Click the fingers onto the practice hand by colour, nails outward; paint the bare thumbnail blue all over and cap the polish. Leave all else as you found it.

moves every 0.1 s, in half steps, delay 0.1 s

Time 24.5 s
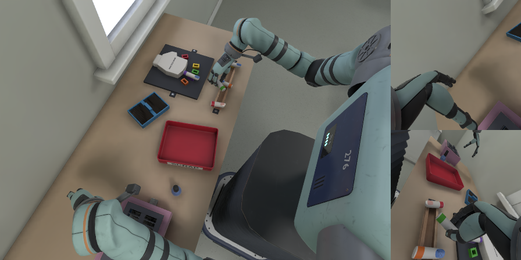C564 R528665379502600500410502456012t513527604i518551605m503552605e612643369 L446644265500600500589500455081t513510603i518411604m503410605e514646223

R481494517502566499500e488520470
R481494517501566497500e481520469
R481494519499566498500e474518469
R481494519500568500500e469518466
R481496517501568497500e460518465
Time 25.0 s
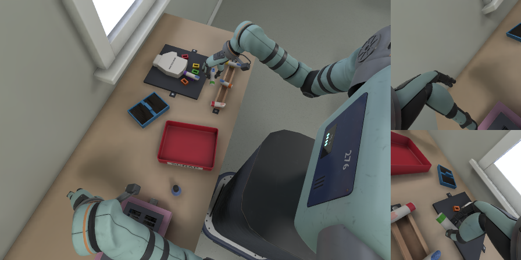C564 R522664385503600498402504519012t513527604i518551605m503552605e607648361 L445644265500600500589500455081t513510603i518411604m503410605e514646223

R481496517501566497500e451516464
R481496517501566497500
R481496517499566498500
R481496517499566498500e442502474
R481496517499568498500e449494499
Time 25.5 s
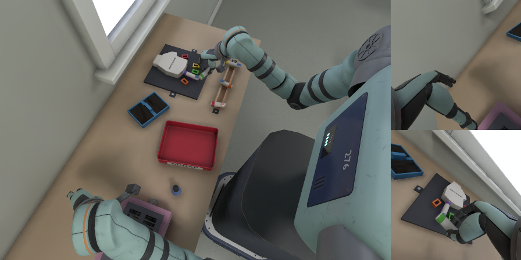C564 R517663390502600494433506574012t513527604i518551605m503552605e592650351 L445644264500600500589500455081t513510603i518411604m503410605e514646223

R481496517499566498500e452488515
R481496519499566498500e450484515
R481496519500568500500e445480511
R483494519500566500500e438480498
R485494518500562500500e433480483
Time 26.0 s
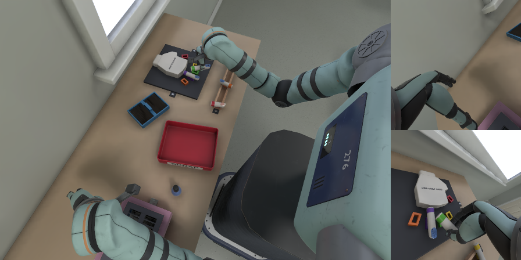C564 R511663396499600492491507599012t513527604i518551605m503552605e577646353 L445644265500600500589500455081t513510603i518411604m503410605e514646223

R484496514500556500500e434480476
R489496510500540500500
R496496506500524500500
hold
R502496499500502500500
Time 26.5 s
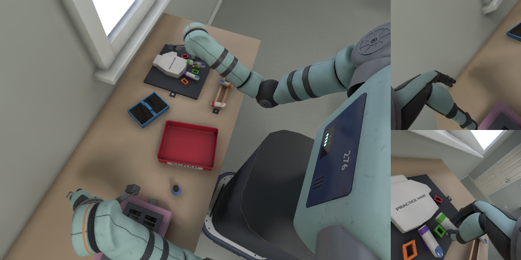C564 R508663399497600493530508595012t513527604i518551605m503552605e566642349 L445644264500600500589500455081t513510603i518411604m503410605e514646223

R502498499
Rt502516495i499490496m500493497
hold
R503508501
R501520502
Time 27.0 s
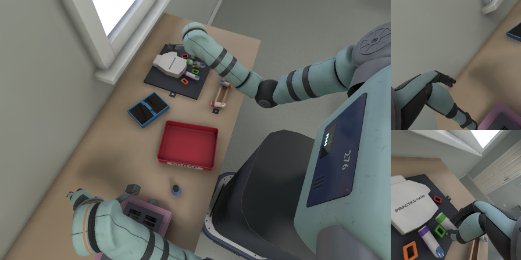C564 R508663399497600493530508595012t513527605i518551605m503551605e566643349 L445644264500600500589500455081t513510603i518411604m503410605e514646223

R501526502498500501500
R501528502
R502526499
R502520499
R502514499
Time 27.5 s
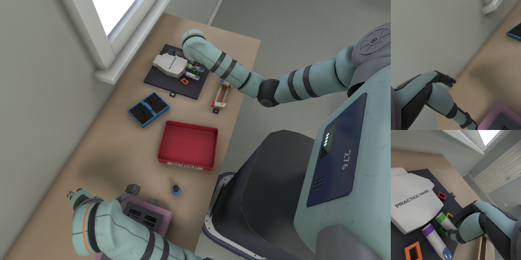C564 R508671400497600492530509595012t513527605i518551605m503551605e569643351 L445644264500600500589500455081t513510603i518411604m503410605e514646223

R502512499
hold
hold
hold
R500504500t503526489i499485494m501491496
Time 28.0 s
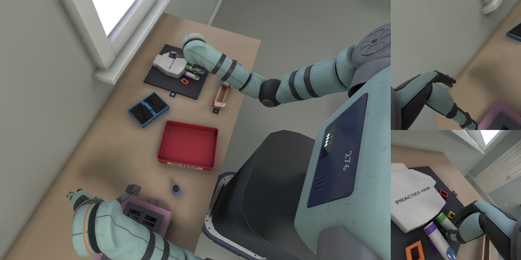C564 R508673400497600492530509595012t513527605i518551605m503551605e569643351 L446644264500600500589500455081t513510603i518411604m503410605e514646223

R502508499t505536480i499477489m501487494
R502514499t506537479
R502520499i499476488m501486493
R502526499t505537479m500486494
R501530502e510502509
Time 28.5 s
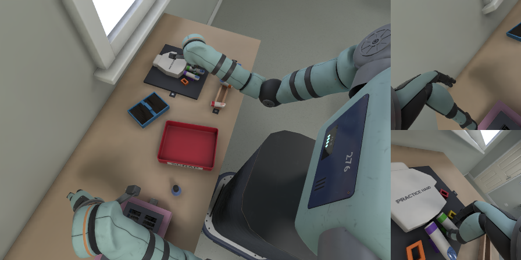C564 R508674399496600492530508595011t513528604i517551605m505551605e569643351 L446644264500600500589500455081t513510603i518411604m503410605e514646223

R501532502e510502509
R501530502
R502518499
R502506499
R502498499
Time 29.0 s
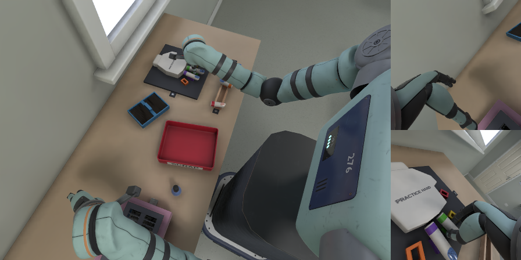C564 R508674400496600492530508595011t512527604i518550605m502550604e569643352 L446644264500600500589500455081t513510603i518411604m503410605e514646223

R502494499
R502492499
hold
hold
Rt504529487i499482492m502489495
Rt501510497i500493498m501496499
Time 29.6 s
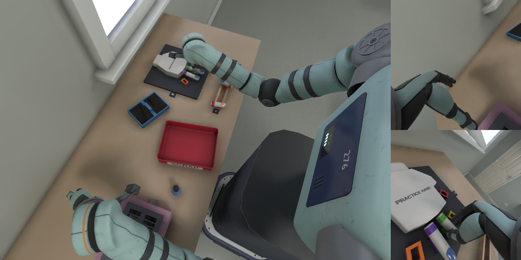C564 R508673400497600491530509595012t512527604i518551605m503551606e569643351 L445644264500600500589500455081t513510603i518411604m503410605e514646223

Rt500499500i500501500m500501500
Rt500499500i500501500
Rt500499499i500502499m499502499
Rt500498499i500502499m499502499
Rt500495500i500505500m500505500
Rt500495500i500506501m501505500
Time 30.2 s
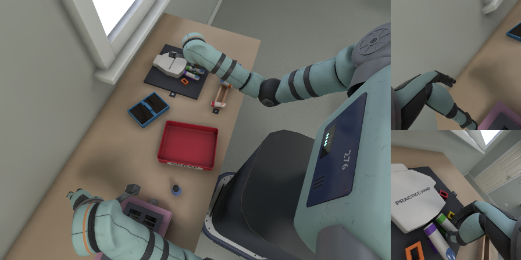C564 R508673400497600492530509595019t512524604i518555605m501555605e569643351 L445644264500600500589500455081t513510603i518411604m503410605e514646223

Ri500503501
Ri500501500
Rm501501500
Rm501500500
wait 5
R501490497
R503482497
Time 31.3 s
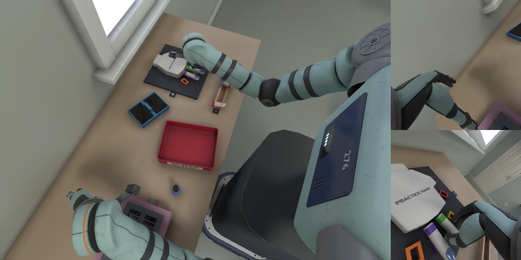C564 R508673400497600492530509595026t512520604i518558605m503558605e569643351 L445644264500600500589500455081t513510603i518411604m503410605e514646223

R506474492
R512466481500498500500
R524470460502496499500
R534476439506492498500e525522455
R541484424506490498500e537526449
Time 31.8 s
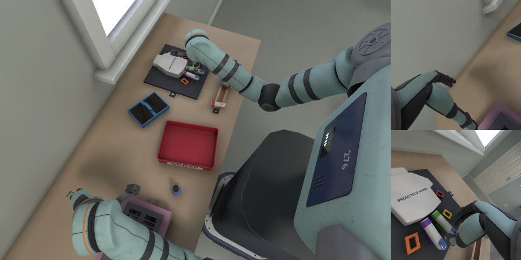C564 R511666393497600493528508596026t512520604i518558605m503558605e571647343 L445644264500600500589500455081t513510603i518411604m503410605e514646223

R547490416506490498500e549528451
R547490411506488498500e554524462
R547492411505488496500e554520466
R546494418503490497500e550514468
R540494427503490497500e543510470
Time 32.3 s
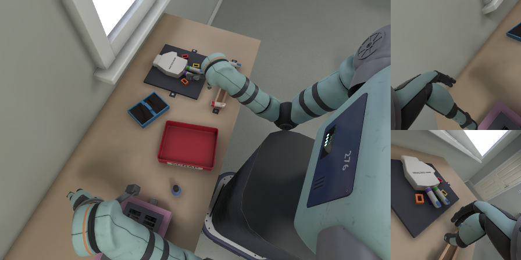C564 R523663370499600499517501598026t512520604i518558605m503558605e587653332 L445644264500600500589500455081t513510603i518411604m503410605e514646223

R530494445e530506477
R518496466499496498500e516504486
R509498484
hold
R502498499500500500500
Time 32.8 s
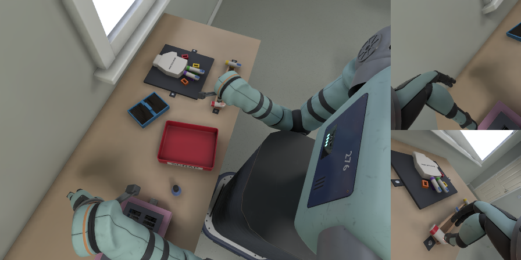C564 R529662360500600500513500599026t512520604i518558605m503558605e591654328 L445644264500600500589500455081t513510603i518411604m503410605e514646223

hold
R502500499
R504508499500502500500
R503518497
R503530497500502500500e514502504
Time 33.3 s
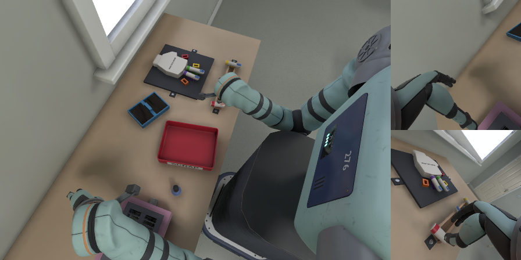C564 R529665359500600500514500599026t512520604i518558605m503558605e593654329 L445644264500600500589500455081t513510603i518411604m503410605e514646223

R504538499500502500500e516502503
R502534499e515502505
R502526499
R502518499
R503510501
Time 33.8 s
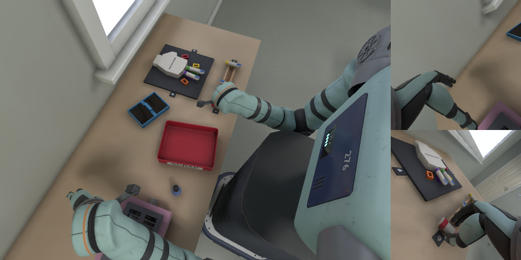C564 R529674359500600500514500599026t512520604i518558605m503558605e596655331 L445644264500600500589500455081t513510603i518411604m503410605e514646223

R503504501
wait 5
R503498501
hold
hold
hold
Rt501504501i500496501m500495500
Ri500496501
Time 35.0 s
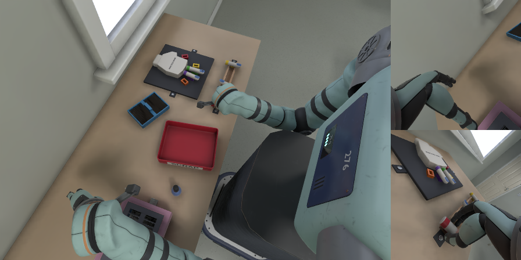C564 R529675360500600500514500599025t512520604i518557605m503558605e597655331 L445644264500600500589500455081t513510603i518411604m503410605e514646223

Ri500495500m500494500
Rt500505500i500492500m500494500
Rm500494500
Rt500504499i500497499m500499499
Rt501511497i499495497m500498498
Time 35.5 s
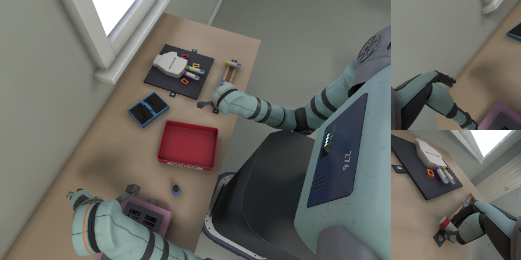C564 R529674360500600500514500599016t513522605i518551607m503551606e597655331 L445644264500600500589500455081t513510603i518411604m503410605e514646223

Rt502518494i499492496m500496497
Rt502519494i499490496
Ri500489496m500494498
Ri500488496
hold
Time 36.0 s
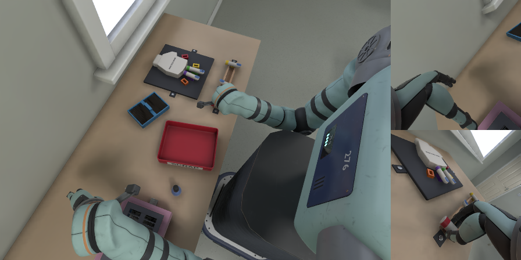C564 R529675360500600500514500599014t513525605i518552605m503552605e597655331 L445644264500600500589500455081t513510603i518411604m503410605e514646223

hold
R502490499
R501482502
R497476510
R491470522500498500500
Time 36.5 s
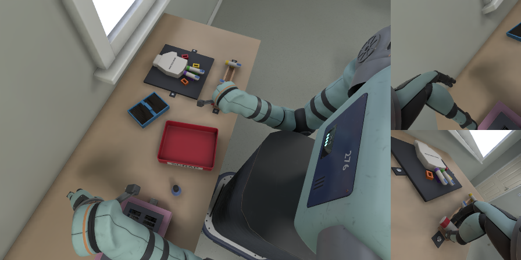C564 R529672360500600500514500599014t513525605i519551605m503552605e595654330 L445644264500600500589500455081t513510603i518411604m503410605e514646223

R479472543500494500500
R467480562502490499500
R459486578503488501500e473484586
R458488585501488502500e476476600
R457488589501486502500
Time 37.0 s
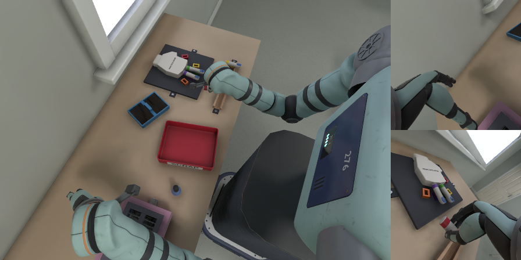C564 R519667378500600501506499600014t513525605i519551605m503552605e587651347 L445644264500600500589500455081t513510603i518411604m503410605e514646223

R455488590503486501500
R454488588503488501500
R454488588501488502500
R455488590501486502500e480444583
R457488589503486501500e478440576
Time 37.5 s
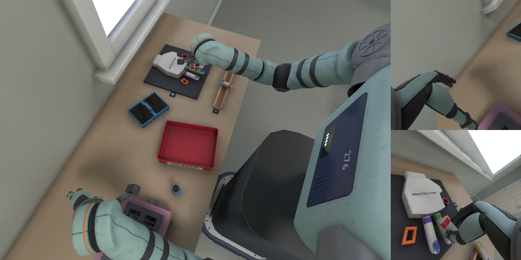C564 R506665403500600502493498600014t513525605i519551605m503552605e580638370 L445644264500600500589500455081t513510603i518411604m503410605e514646223

R459490582503488501500e476444557
R464490572501488502500
R474490554501492502500
R484492533501494502500
R495494515
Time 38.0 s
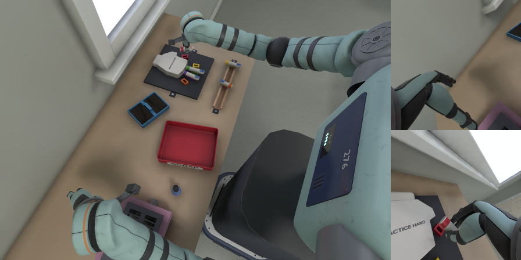C564 R497663420500600502484498599014t513525605i519551605m503552605e574627381 L445644265500600500589500455081t513510603i518411604m503410605e514646223

hold
hold
R501498497
hold
R499502498
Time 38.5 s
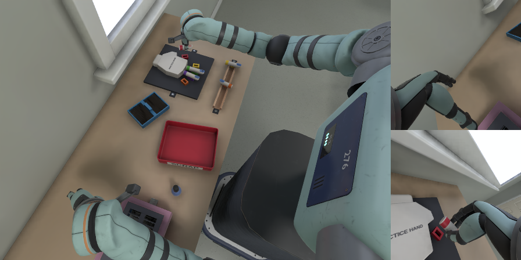C564 R497663421500600502484498599014t513525605i519551605m503552605e574627381 L446644264500600500589500455081t513510603i518411604m503410605e514646223

R499512498
R501522497498500501500
R501530497496500501500
R500528500
R500522500
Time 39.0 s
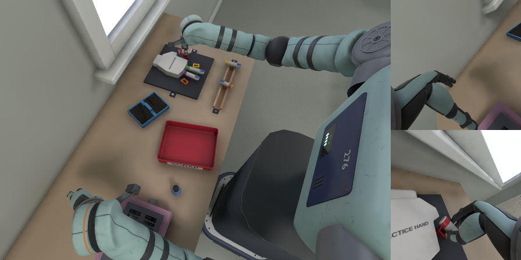C564 R496670421499600500484499599014t513525605i519551605m503552605e574628380 L445644265500600500589500455081t513510603i518411604m503410605e514646223

R502518499
R504514499
R501510497
hold
R502500499
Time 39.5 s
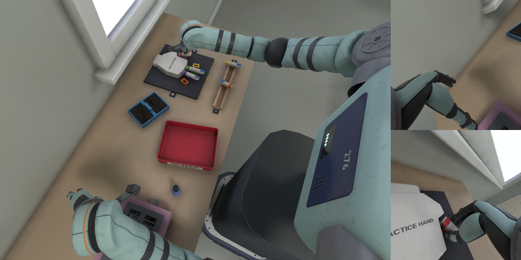C564 R496673421499600501484499599014t513525605i519551605m503552605e574628379 L446644264500600500589500455081t513510603i518411604m503410605e514646223

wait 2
R502502499t503527489i498483493m501491496
R502506499t505537480i498475487m501486493
R502512499t505538479
R504520499i499475487
R504524499
R502530499m501487494
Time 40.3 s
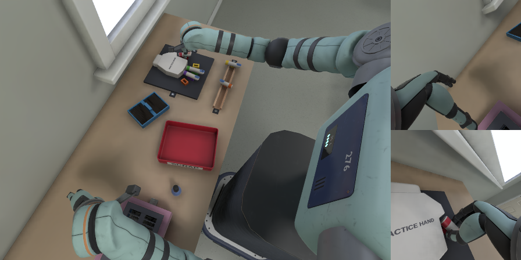C564 R496674421499600501484499599012t513526604i517551605m503551605e573628379 L446644264500600500589500455081t513510603i518411604m503410605e514646223

hold
hold
R502516499
R502504499
R502496499497500499500
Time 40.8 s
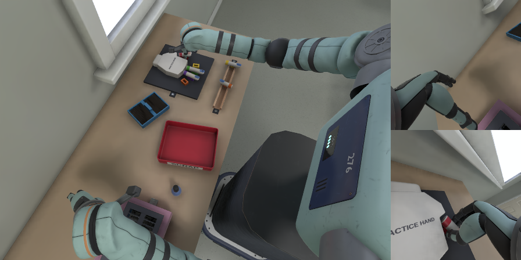C564 R496674421499600501484499599013t512526604i518551605m504551604e573628379 L446644264500600500589500455081t513510603i518411604m503410605e514646223

R502490499
Re500492506
hold
hold
R502492499
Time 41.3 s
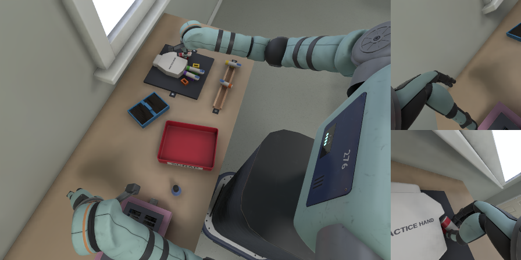C564 R496674421499600500484500599013t513526604i518551605m504552605e574628380 L445644265500600500589500455081t513510603i518411604m503410605e514646223

R501496497
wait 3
Rt504533484i499478490m500488495
Rt501515495i500490497m500495498
Rt500499500i500501500m501500500
Rt500499500m501501500
Rt500498500i500501500m500502500
Ri500502500m500502500
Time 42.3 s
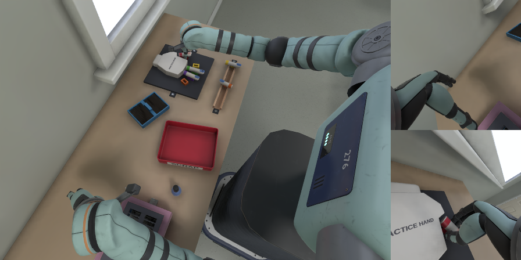C564 R496674421499600500484500599018t512523604i518553606m504554605e574628380 L446644265500600500589500455081t513510603i518411604m503410605e514646223

Rt500496500i500504500m500504500
Ri500504500m500504500
Rt500498500m500502500
Ri500501500
Rt500501500
R502494499
R502492499
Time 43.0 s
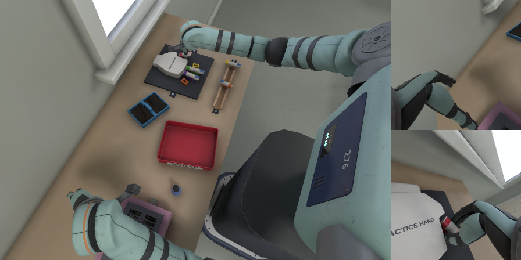C564 R496673420499600500484500599024t512521604i518557606m504557605e574628380 L445644264500600500589500455081t513510603i518411604m503410605e514646223

hold
R502496499
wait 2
R502492499
R504484499
R508474497500502500500
